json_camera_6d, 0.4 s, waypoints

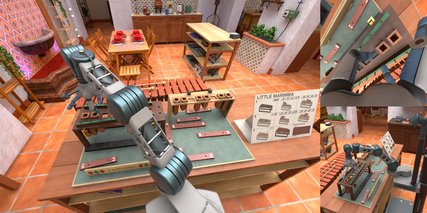R -312 6 663, -1 73 68, -14 -68 72, 42, tips 0 -16 158, 126 0 136, 0 45 157, -126 0 136. Base. Head -8 43. Camera 723, 0 -73 -68
{"arm": {"position": [-0.312, 0.006, 0.663], "rotation": [-0.990, 0.091, -0.105, -0.139, -0.675, 0.725], "gripper": 0.042, "thumb": [0.000, -0.016, 0.158], "index": [0.126, 0.000, 0.136], "middle": [0.000, 0.045, 0.157], "ring": [-0.126, 0.000, 0.136]}, "base": [0.000, 0.000, 0.000], "head": [-0.138, 0.749]}

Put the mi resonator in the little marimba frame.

{"arm": {"position": [-0.152, -0.021, 0.687], "rotation": [-0.990, 0.091, -0.103, -0.138, -0.674, 0.726], "gripper": 0.042, "thumb": [0.000, -0.015, 0.158], "index": [0.126, 0.000, 0.136], "middle": [0.000, 0.045, 0.157], "ring": [-0.126, 0.000, 0.136]}, "base": [0.000, 0.000, 0.000], "head": [-0.139, 0.749]}
